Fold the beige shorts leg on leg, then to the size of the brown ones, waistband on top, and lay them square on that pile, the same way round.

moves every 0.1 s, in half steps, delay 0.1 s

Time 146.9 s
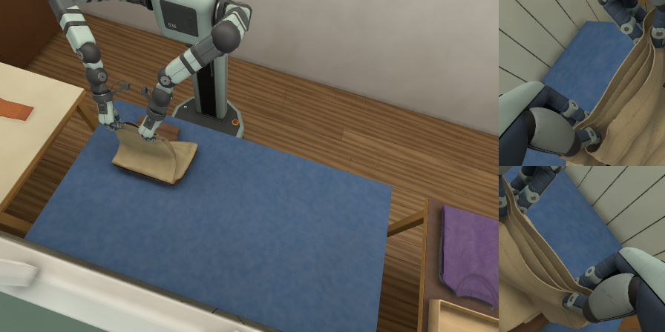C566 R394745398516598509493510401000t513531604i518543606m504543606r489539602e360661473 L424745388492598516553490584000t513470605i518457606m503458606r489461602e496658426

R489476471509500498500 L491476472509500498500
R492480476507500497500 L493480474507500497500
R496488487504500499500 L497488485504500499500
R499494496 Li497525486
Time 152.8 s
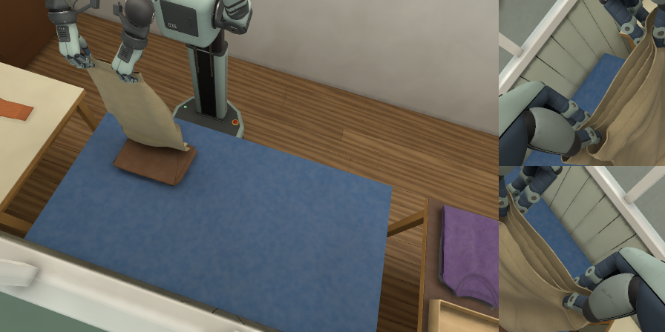C566 R396669405517598512493513401000t513531604i518543606m504543606r489539602e379630492 L427669395493598519552487584000t513470605i518458606m504458606r489461602e496628454

R510470534 L512470533
R511476537498500502500 L513474537498500500500
R512480541 L514480542
R514484545 L516484544
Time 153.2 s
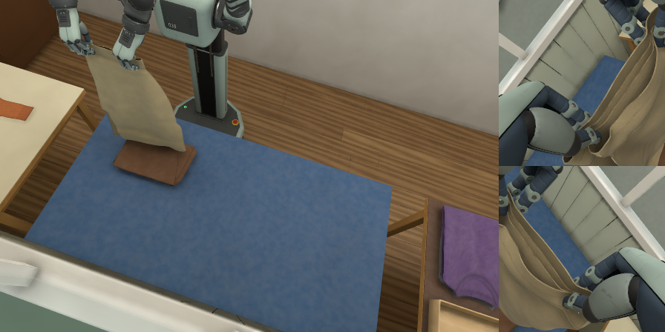C566 R398663412516598511493512401000t513531604i518543606m504543606r489539602e379627497 L429663402493598518552488584000t513470605i518458606m504458606r489461602e499625458

R514488545 L518488544
R514494545 L516494544500500502500
R512498543 L516496544e531496508
R512498541500500500500 L516498542498500500500e527498507
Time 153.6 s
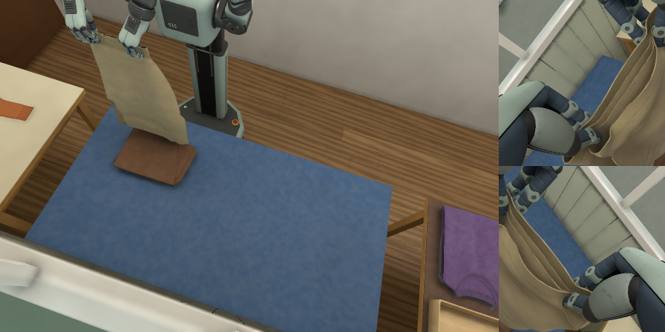C566 R401661421516598510493511401000t513531604i518543606m504543606r489539602e376626504 L431661411493598518552489584000t513470605i518458606m504458606r489461602e505623463

R511500539 L513500535
R505500525 L510500524
R502500511500500502500 L504500511
hold
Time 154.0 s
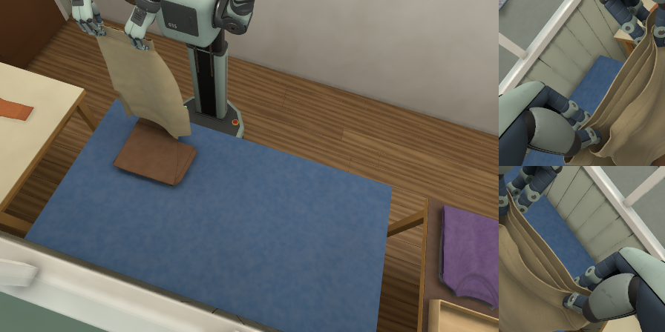C566 R403660428516598510493511401000t513531604i518543606m504543606r489539602e374626509 L434661418493598517553489584000t513470605i518458606m504458606r489461602e510623464

R500500500500500500500
hold
hold
hold
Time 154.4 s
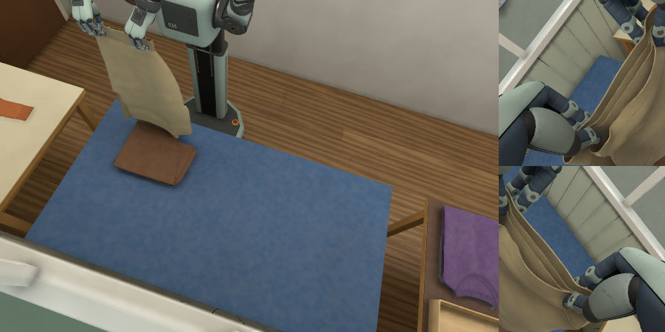C566 R403661427516598510493511401000t513531604i518543606m504543606r489539602e374626509 L434661417493598517553489584000t513470605i518458606m504458606r489461602e510623464

hold
hold
hold
hold
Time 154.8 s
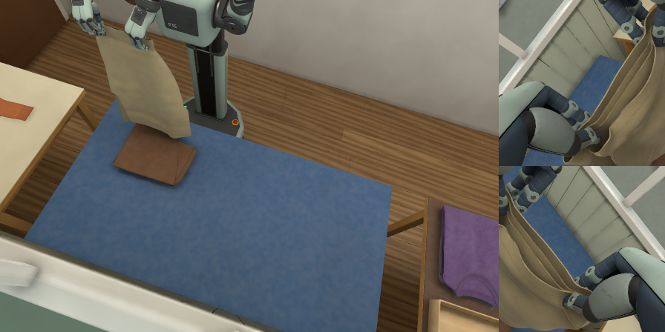C566 R403661428516598510493511401000t513531604i518543606m504543606r489539602e374626509 L434661418493598517553489584000t513470605i518458606m504458606r489461602e510623464

hold
hold
hold
hold
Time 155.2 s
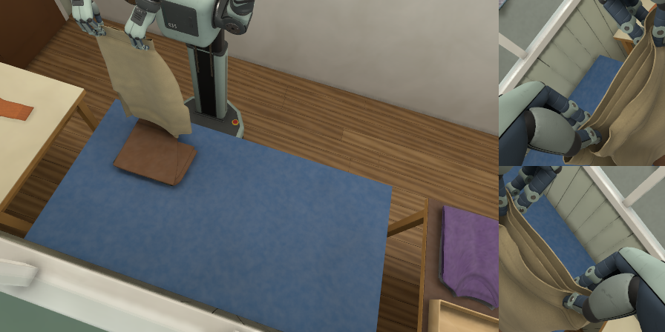C566 R403661427516598510493511401000t513531604i518543606m504543606r489539602e374626509 L434661418493598517553489584000t513470605i518458606m504458606r489461602e510623464

hold
hold
hold
hold
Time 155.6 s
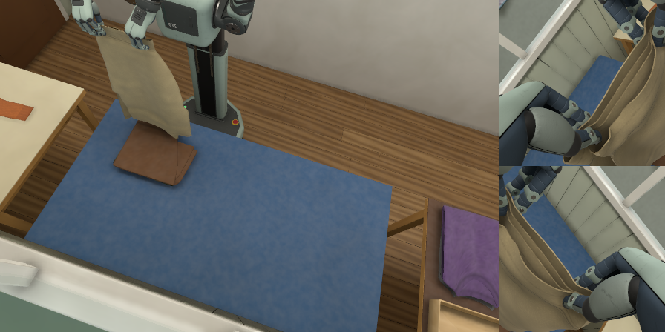C566 R403661427516598510493511401000t513531604i518543606m504543606r489539602e374626509 L434661418493598517553489584000t513470605i518458606m504458606r489461602e510623464

hold
hold
hold
hold
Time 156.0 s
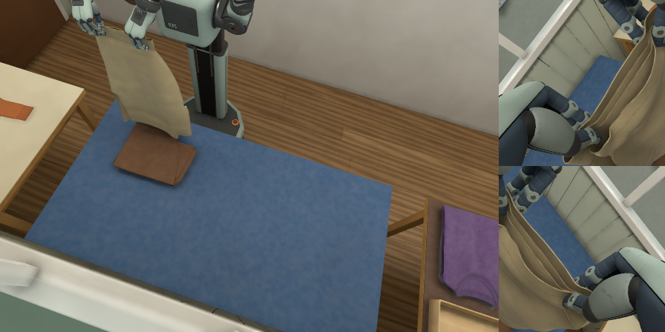C566 R403661427516598510493511401000t513531604i518543606m504543606r489539602e374626509 L434661418493598517553489584000t513470605i518458606m504458606r489461602e510623464

hold
hold
hold
hold
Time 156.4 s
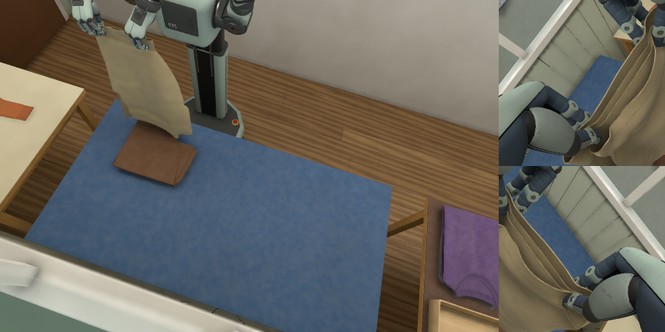C566 R403661427516598510493511401000t513531604i518543606m504543606r489539602e374626509 L434661418493598517553489584000t513470605i518458606m504458606r489461602e510623464

hold
hold
hold
hold
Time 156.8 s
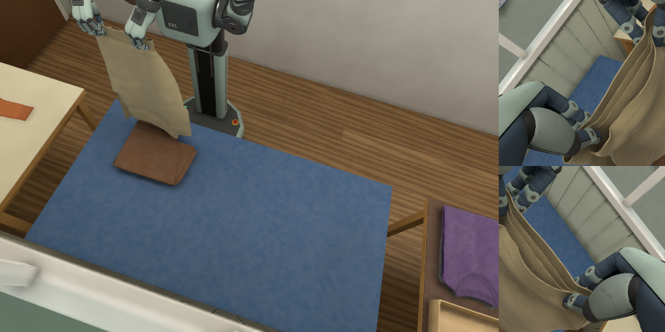C566 R403661427516598510493511401000t513531604i518543606m504543606r489539602e374626509 L434661418493598517553489584000t513470605i518458606m504458606r489461602e510623464

hold
hold
hold
hold
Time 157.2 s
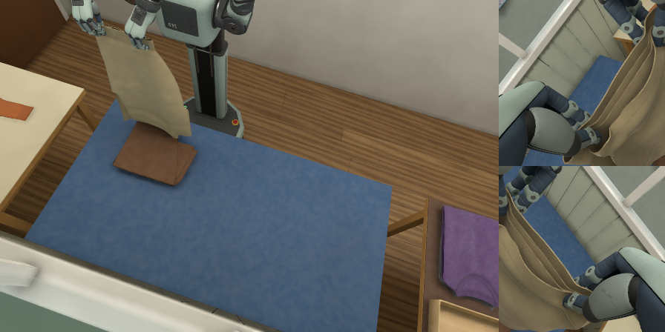C566 R403661427516598510493511401000t513531604i518543606m504543606r489539602e374626509 L434661418493598517553489584000t513470605i518458606m504458606r489461602e510623464

hold
hold
hold
hold
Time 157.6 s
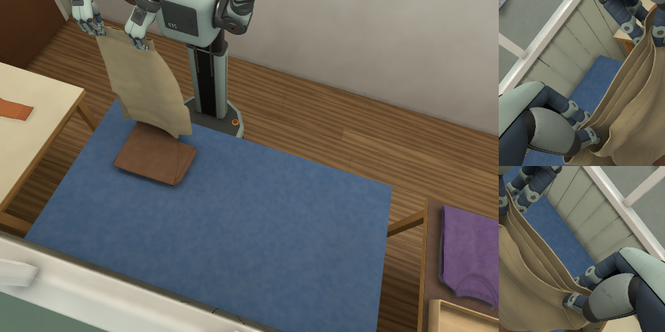C566 R403661427516598510493511401000t513531604i518543606m504543606r489539602e374626509 L434661418493598517553489584000t513470605i518458606m504458606r489461602e510623464

hold
hold
hold
hold
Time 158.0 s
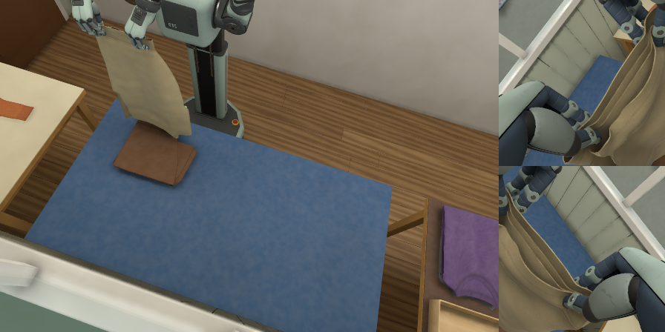C566 R403661427516598510493511401000t513531604i518543606m504543606r489539602e374626509 L434661418493598517553489584000t513470605i518458606m504458606r489461602e510623464

hold
hold
hold
hold
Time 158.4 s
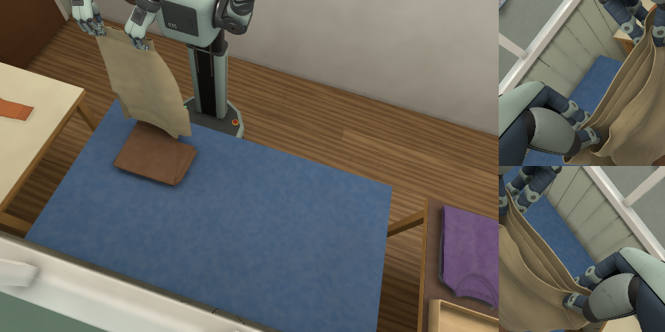C566 R403661427516598510493511401000t513531604i518543606m504543606r489539602e374626509 L434661418493598517553489584000t513470605i518458606m504458606r489461602e510623464

hold
hold
hold
hold
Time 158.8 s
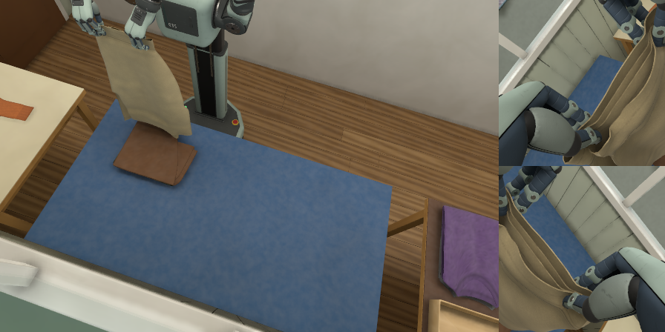C566 R403661427516598510493511401000t513531604i518543606m504543606r489539602e374626509 L434661418493598517553489584000t513470605i518458606m504458606r489461602e510623464

hold
hold
hold
Rt506539475
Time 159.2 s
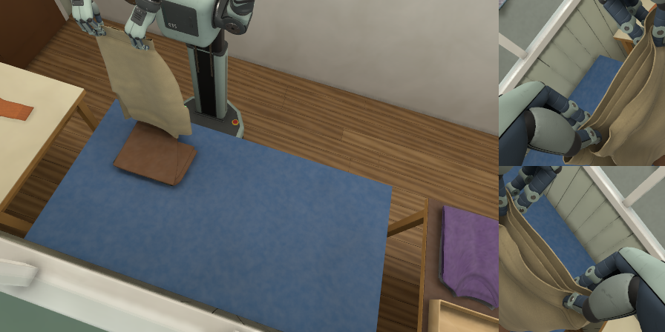C566 R403661427516598510493511401000t513531604i518543606m504543606r489539602e374626509 L434661418493598517553489584000t513470605i518458606m504458606r489461602e510623464

hold
hold
hold
hold
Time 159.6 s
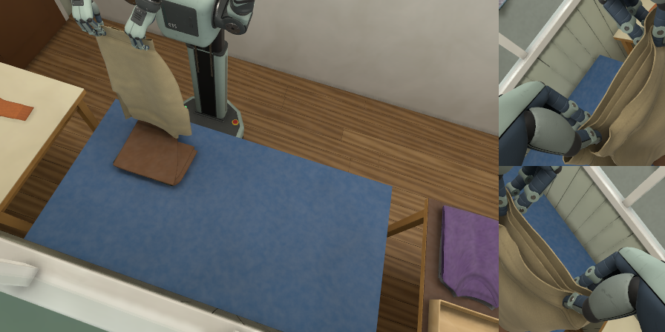C566 R403661427516598510493511401000t513531604i518543606m504543606r489539602e374626509 L434661418493598517553489584000t513470605i518458606m504458606r489461602e510623464

R504500513 L506500511
R506500524 L510500522
R508498530 L513498529e517502497
R510498533e486504508 L512498531e516504493
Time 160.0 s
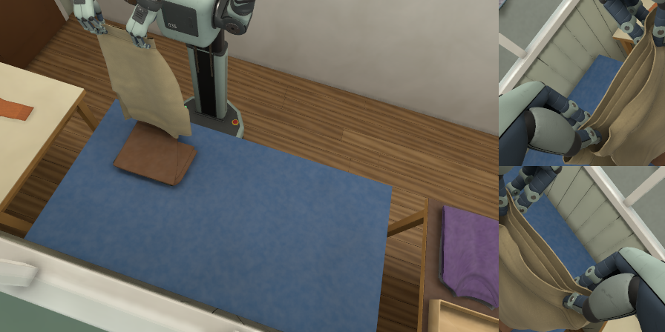C566 R404661430516598510493511401000t513531604i518543606m504543606r489539602e373626511 L435661420493598517552489584000t513470605i518458606m504458606r489461602e511622465

R510500533e483508503 L512500531e514506491
R508502532e484508507 L512500531e514506491
R508502532 L512500531e515504495
R510500534 L513502535e517504497
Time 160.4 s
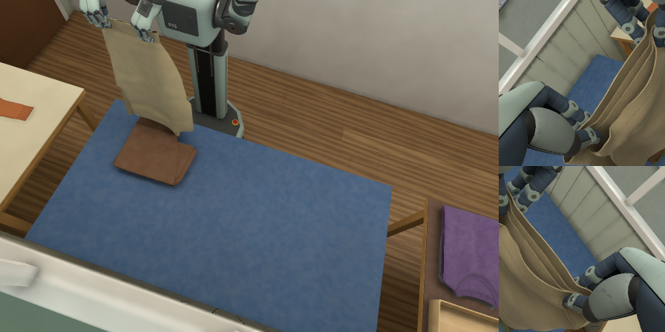C566 R406661436516598510493511401000t513531604i518543606m504543606r489539602e370627513 L437661426493598517552489584000t513470605i518458606m504458606r489461602e515623464

R512502541 L514504542e518506493
R512506545 L516506544
R510512541 L515512540
R510520534 L514518533
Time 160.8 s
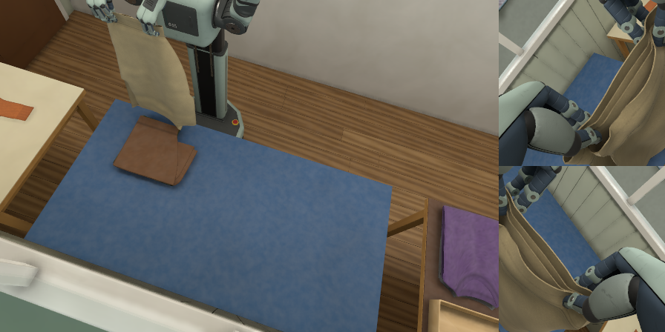C566 R409662444516598510493511401000t513531604i518543606m504543606r489539602e367627518 L439662434493598517552489584000t513470605i518458606m504458606r489461602e519624463

R504528519 L509528518
R501536506 L503536505
R497538493 L500538492
R494534487 L499532485
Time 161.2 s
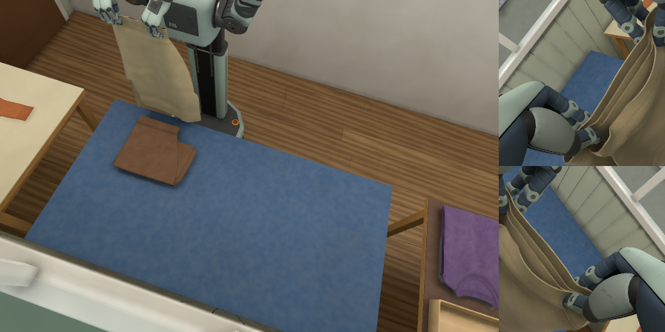C566 R410668447516598510493511401000t513531604i518543606m504543606r489539602e364629519 L440668437493598517552489585000t513470605i518458606m504458606r489461602e522626462

R490524476 L495524475
R488516465 L491516464
R486512457 L490512455
R485510452 L489510453
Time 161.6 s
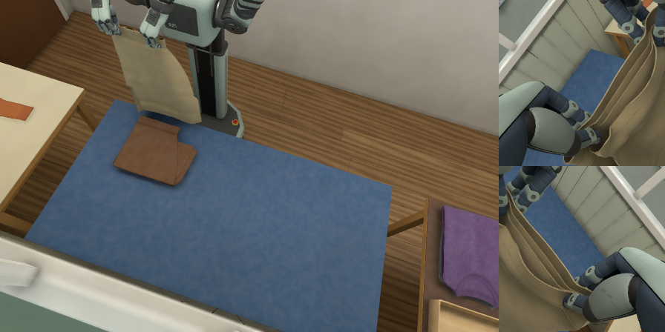C566 R408673441516598510493511401000t513531604i518543606m504543606r489539602e362631515 L438673431493598517552489584000t513470605i518458606m504458606r489461602e521627458

R485510452 L489508453
R485508454 L489508453
R484506456500500500500 L488508455502500500500
R486506457 L488506455
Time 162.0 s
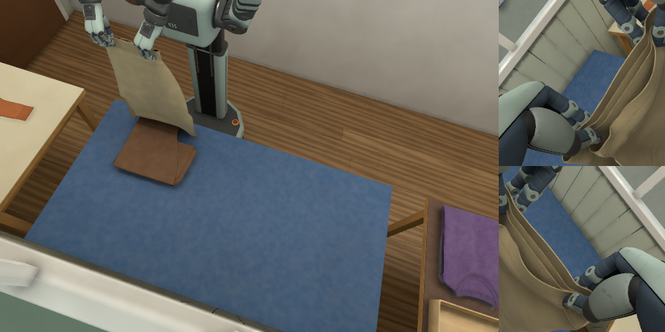C566 R404675431516598510493511401000t513531604i518543606m504543606r489539602e364631509 L435675421493598517552489584000t513470605i518458606m504458606r489461602e517628454

R486508455502500500500 L489506453
R486508455 L488508455e472512476
R486510457 L488510455e470514474
R486512458500500500500 L488512457502500498500
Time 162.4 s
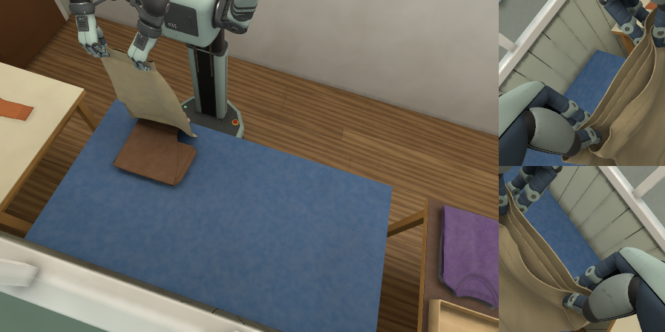C566 R401677421516598511493513401000t513531604i518543606m504543606r489539602e367631502 L432677411493598518552488584000t513470605i518458606m504458606r489461602e511630451

R487516461502500498500 L489516461
R487520463 L491520464
R489526463 L491524464502500500500
R490528466502500500500 L490528466
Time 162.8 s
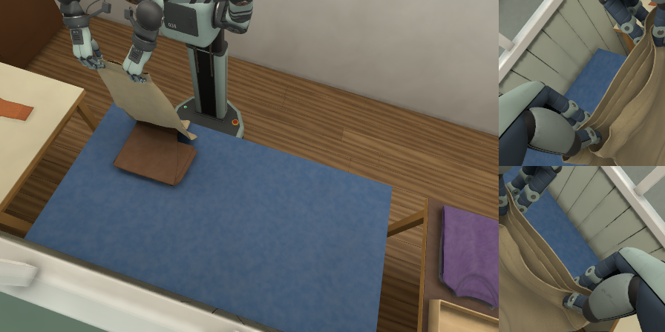C566 R399680413517598513493514401000t513531604i518543606m504543606r489539602e368633496 L429680403494598520552487584000t513470605i518458606m504458606r489461602e506632447

R490530467 L492530466502500498500
R490530467 L492530466
R490528469502500498500 L492530468502500500500
R490528469 L492528470502500500500
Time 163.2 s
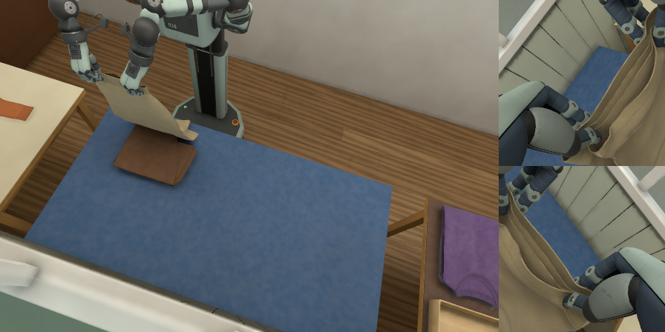C566 R396687405517598514493515401000t513531604i518543606m504543606r489539602e369636490 L426687395494598521552485584000t513470605i518458606m504458606r489461602e501636443

R491528472 L493526472
R491526472500500500500 L493526472502500498500
R493526474502500500500 L493526474
R492526476 L493526474
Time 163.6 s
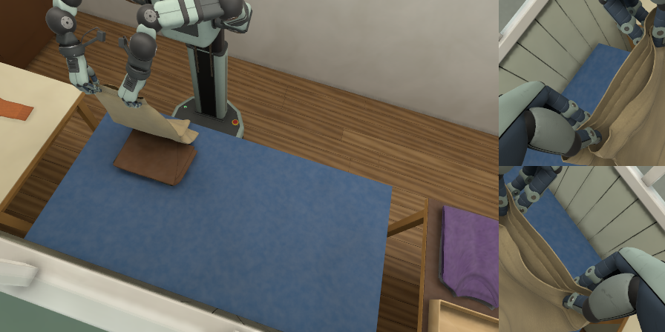C566 R394692398518597515493517402000t513531604i518543606m504543606r489539602e371639484 L424692388495597523552483583000t513470605i518458606m504458606r489461602e497639439

R492524476 L494526476
R494524476500500500500 L494524478502500500500
R494522480502500498500 L496522479
R494522480 L496520481
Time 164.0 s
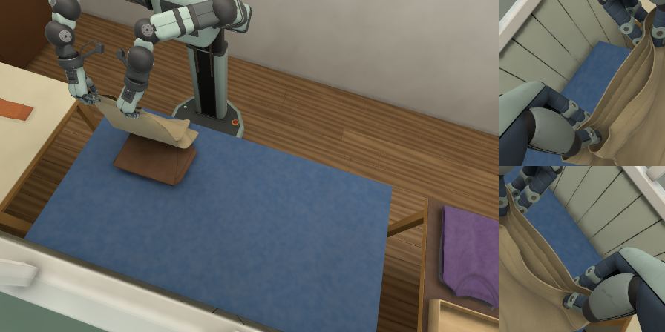C566 R392698393518597516493518402000t513531604i518543606m504543606r489539602e372642479 L423698383495597524552482583000t513470605i518458606m504458606r489461602e493643436

R495520483 L495520483500500498500
R495520485 L495520483
R494518487 L497520485502500500500
R496516487502500500500 L498516487
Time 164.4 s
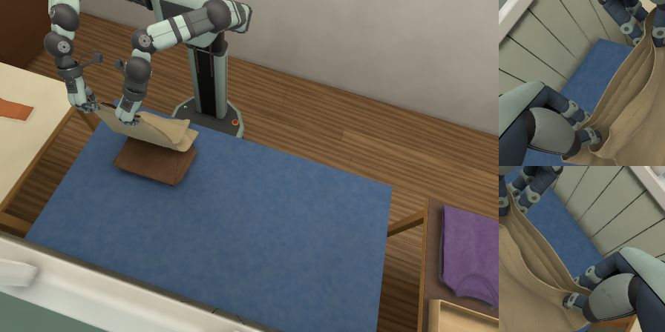C566 R390703389518597517493519402000t513531604i518543606m504543606r489539602e373645475 L421703379496597525552481583000t513470605i518458606m504458606r489461602e489647434

R499510494 L501510494
hold
hold
L501496504
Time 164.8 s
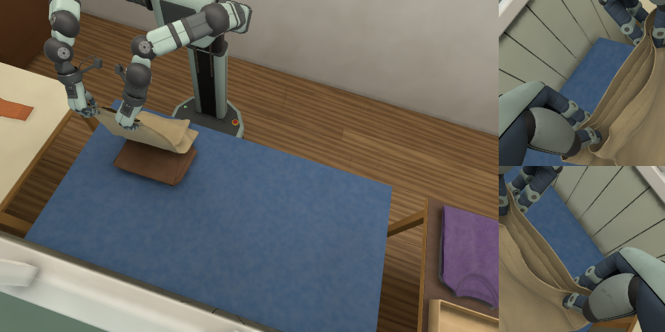C566 R390705387518597518493520402000t513531604i518543606m504543606r489539602e375647472 L421705377495597525552481583000t513470605i518458606m504458606r489461602e488649433

hold
hold
hold
hold
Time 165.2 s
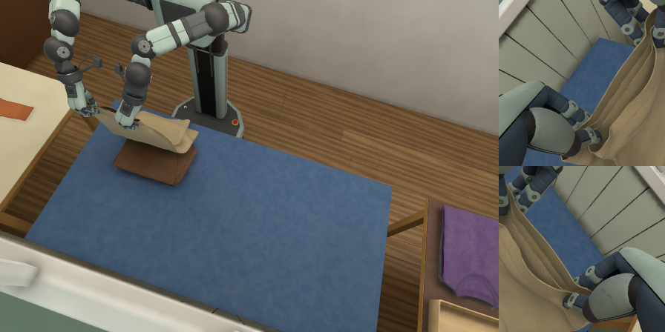C566 R390704387518597518493520402000t513531604i518543606m504543606r489539602e375647472 L421705377495597525552481583000t513470605i518458606m504458606r489461602e487649433

R502498502
hold
hold
hold
hold
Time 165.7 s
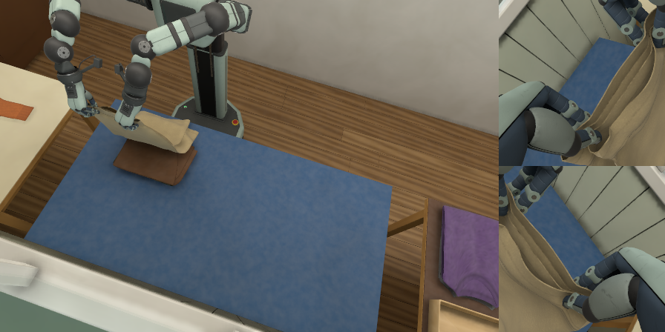C566 R390705387518597518493520402000t513531604i518543606m504543606r489539602e375647472 L421705377495597525552481583000t513470605i518458606m504458606r489461602e487649433

hold
R501498504507500497500 L504500503507500497500
R501498504513500496500 L503500505513500494500
R501500504517500495500 L503500505518500493500
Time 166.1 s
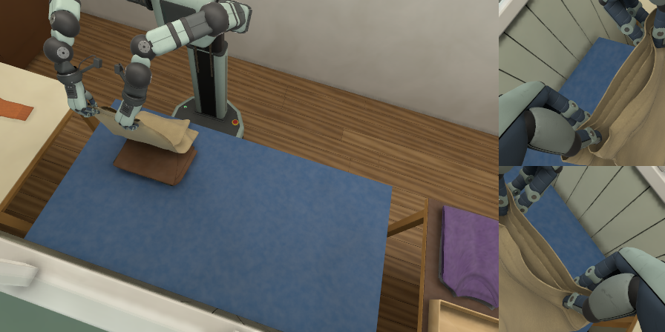C566 R390704387519596520493521403000t513531604i518543606m504543606r489539602e375648472 L421705377496596527552479583000t513470605i518458606m504458606r489461602e486649433

R501502506520500494500 L503500505520500494500
R503502507520500494500 L503500505520500494500
R503500507520500494500 L505500505520500494500
R501500506520500494500 L505500507519498496500
